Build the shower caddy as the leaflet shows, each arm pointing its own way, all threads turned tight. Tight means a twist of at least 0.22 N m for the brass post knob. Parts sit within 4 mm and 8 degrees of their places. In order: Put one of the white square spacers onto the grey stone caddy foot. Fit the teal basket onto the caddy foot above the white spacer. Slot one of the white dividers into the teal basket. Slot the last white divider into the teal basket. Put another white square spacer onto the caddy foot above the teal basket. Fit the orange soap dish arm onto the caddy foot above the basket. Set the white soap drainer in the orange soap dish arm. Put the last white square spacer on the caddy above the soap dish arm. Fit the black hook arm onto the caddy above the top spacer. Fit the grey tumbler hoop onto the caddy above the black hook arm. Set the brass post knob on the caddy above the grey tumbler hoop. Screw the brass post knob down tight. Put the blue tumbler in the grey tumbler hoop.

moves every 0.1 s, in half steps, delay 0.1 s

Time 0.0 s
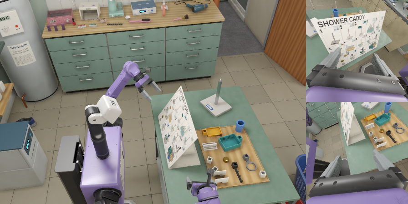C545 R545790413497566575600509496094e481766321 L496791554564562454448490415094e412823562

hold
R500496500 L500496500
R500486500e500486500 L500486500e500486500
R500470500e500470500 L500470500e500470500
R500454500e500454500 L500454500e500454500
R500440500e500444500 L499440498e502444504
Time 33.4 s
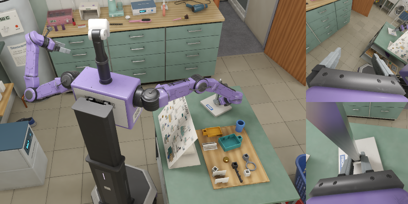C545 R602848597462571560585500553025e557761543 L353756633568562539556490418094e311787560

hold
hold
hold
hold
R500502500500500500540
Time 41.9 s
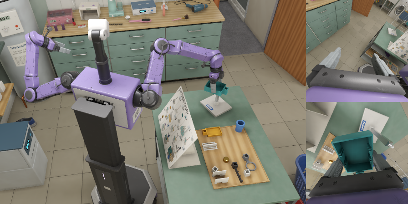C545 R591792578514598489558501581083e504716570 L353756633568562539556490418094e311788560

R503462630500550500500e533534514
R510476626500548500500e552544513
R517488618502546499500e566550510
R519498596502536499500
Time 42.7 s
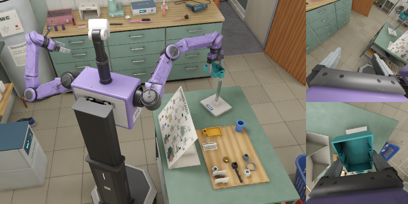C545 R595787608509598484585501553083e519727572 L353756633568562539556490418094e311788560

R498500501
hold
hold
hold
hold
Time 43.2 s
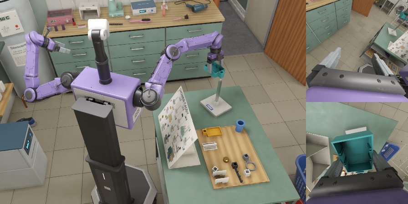C545 R595787608509598484585501553083e519728572 L353756633568562539556490418094e311788560

hold
R500518500
R500536500
R500550500500502500500
R500550500
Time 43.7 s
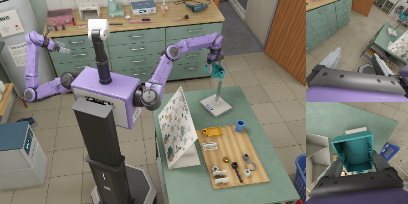C545 R595791608509598484585501553083e519729573 L353756633568562539556490418094e311788560

R500552500
R500556500
R500574500
R500596500e499546514
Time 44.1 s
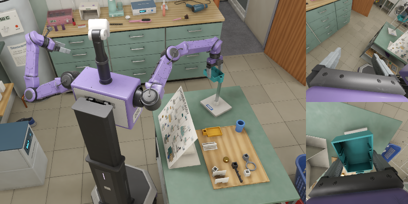C545 R595799608509598484585501552083e519733574 L353756633568562539556490418094e311788560

R500614500e502558517
R500622500e506564515
R500624500e507566510
R500624500
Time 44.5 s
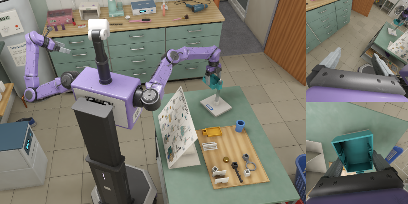C545 R595818608508598484585501552083e520743577 L353756633568562539556490418094e311787560

R498616501
R498602501
R498578501
R500556500
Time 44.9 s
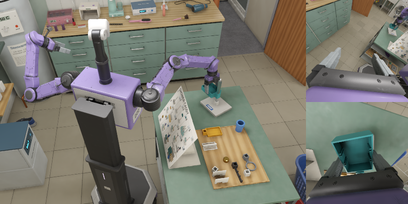C545 R595836608508598484585501552083e523753577 L353756633568562539556490418094e311788560

R500530500
hold
hold
hold
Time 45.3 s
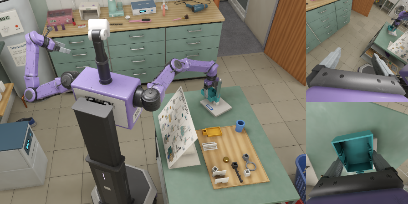C545 R595842608509598484585501552083e524756577 L353756633568562539556490418094e311788560

R498500501500500500510
hold
hold
hold
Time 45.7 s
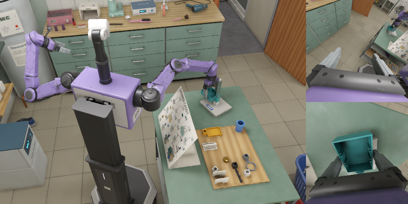C545 R595842608509598484585501552093e524756577 L353756633568562539556490418094e311788560

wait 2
R500486500
R498460505
R488430504503498501500
R476406497503496501500e457430513
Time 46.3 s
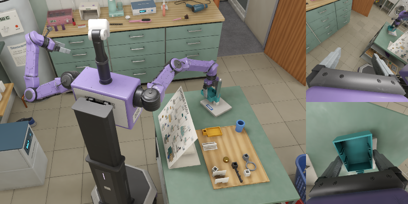C545 R595839609509598484585501552093e523752577 L353756633568562539556490418094e311788560

R461414473504492503500e435418514
R446446436505486504500e421418513
R441480402508480507500e426422505
R448500376509474509500e444428496
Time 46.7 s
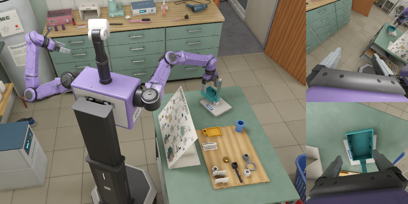C545 R588827604508599488583500556093e511739579 L353756633568562539556490418094e311787560

R460502365512472510500e469432485
R471498359510470511500e494434476
R480494359511470512500e515436469
R484490359509470513500e530440464
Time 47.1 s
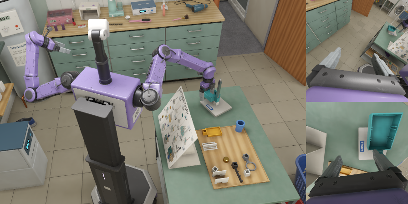C545 R582826582504600495573500569093e508727576 L353756633568562539556490418094e311788560

R489488359509470513500e544446459
R491488358509470513500e553452454
R492490357509468513500e560460450
R494492356507468514500e567470447
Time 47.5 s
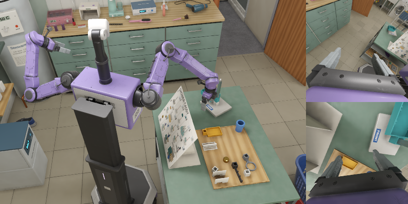C545 R580824559498600501560500580093e516719569 L353756633569562539556490418094e311787560

R497496357507468514500e572480444
R500500358507470514500e577488441
R501504357506470515500e583498438
R504508358506470515500e584508437
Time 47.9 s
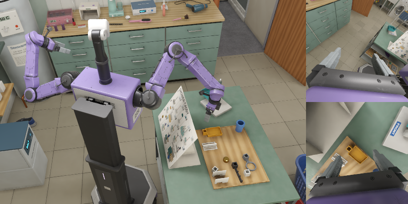C545 R579824536489599505544500590093e528716559 L353756633569562539556490418094e311788560

R506510357504468516500e585518435
R508514356504468516500e583526431
R508518356504468516500e582534427
R510522357504470516500e580542424
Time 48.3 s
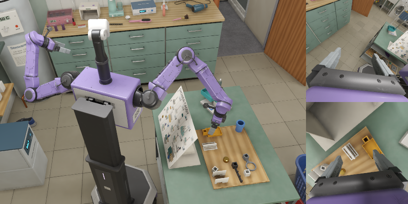C545 R580825512479598506528500596093e542719548 L353756633569562539556490418094e311788560

R511522358501470515500e574548422
R513524357501470515500e569554421
R513524357501470515500
R515524357499470516500
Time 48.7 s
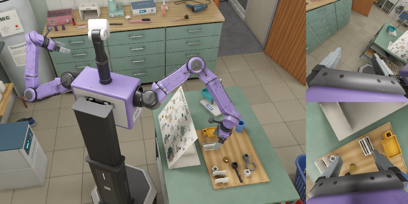C545 R582829489470595503511500599093e554727534 L353756633569562539556490418094e311787560

R514524359499470514500
R513522366499472514500
R512520385499476512500
R510514409497482508500
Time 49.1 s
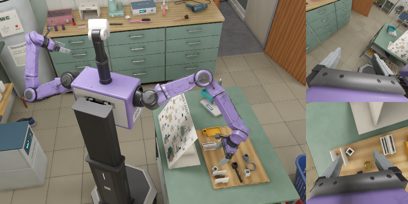C545 R584833466461592498494500600093e561737519 L353756633569562539556490418094e311787560

R507510440498488505500
hold
R502502490498496501500
hold
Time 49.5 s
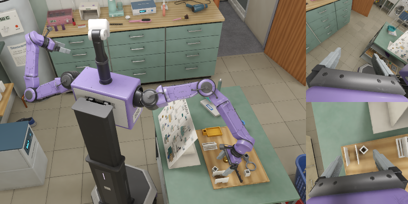C545 R585834456458591495487500599093e562741514 L353756633568562539556490418094e311787560

hold
R500500500
hold
hold
R500508500500500500460
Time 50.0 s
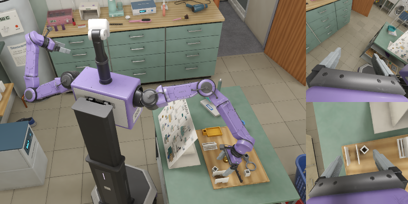C545 R585835456458591494486500599093e562741514 L353756633568562539556490418094e311787560

R500518500500500500460
R500528500500502500460
R500530500500502500468
R500530500
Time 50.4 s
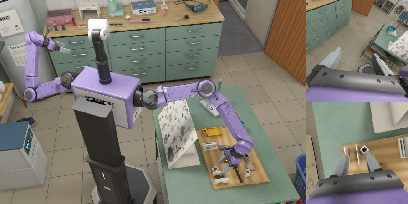C545 R585837456458590494487500599025e563742513 L353756633568562539556490418094e311787560

R500530500e503520494
R498532501
R500534500
R501536502
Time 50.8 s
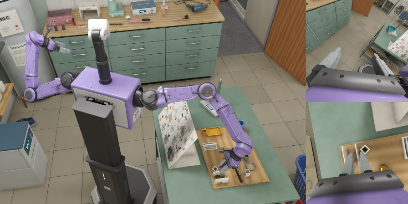C545 R585843456458590494487500599021e563745511 L353756633568562539556490418094e311788560

R502538499
R500528500
hold
hold
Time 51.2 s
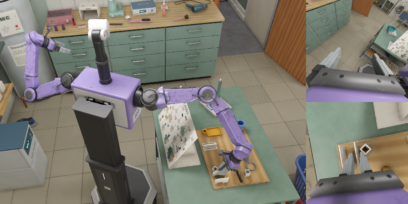C545 R585848456458590494487500599021e563748509 L353756633568562539556490418094e311788560

hold
R498500501500500500479
hold
hold
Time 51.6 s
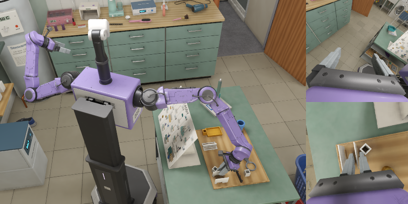C545 R585848456458591494487500599002e563748509 L353756633568562539556490418094e311788560

hold
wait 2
R500496500
R500472500
R501442502
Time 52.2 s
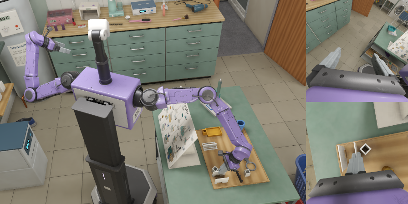C545 R585847456458591494487500599002e563748510 L353756633568562539556490418094e311788560

R510412515500506500500
R521398532500516500500
R537406557500530500500
R550428578501540502500
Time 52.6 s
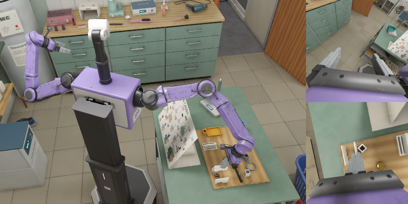C545 R588833461458591497494501600002e562740515 L353756633568562539556490418094e311788560

R562452592503546501500
R565470597503550501500
R560480602502552499500e499494503
R552484604502552499500
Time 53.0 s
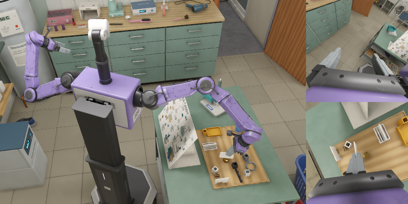C545 R598826476459591509521500598002e561737515 L353756633568562539556490418094e311788560

R543484602500552500500
R534486602502552499500
R524488601502552499500
R515488601502552499500
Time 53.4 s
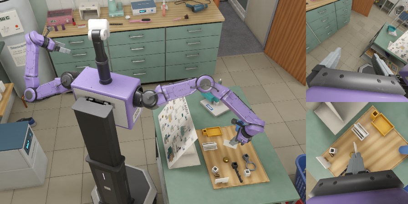C545 R604824493464591521549500587002e560734518 L353756633568562539556490418094e311788560

R504490602503550501500e481466542
R495490602501550502500e477464551
R484490603500550500500e472458558
R476490601500552500500e466454559
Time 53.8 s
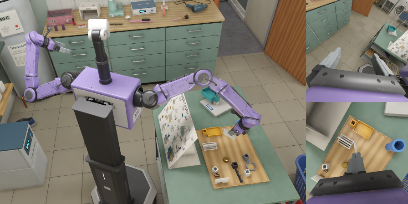C545 R604822509471591531571499570002e557729526 L353756633568562539556490418094e311788560

R467490601502552499500e458450561
R462492599502552499500
R459492598502550499500
R457494599500550500500
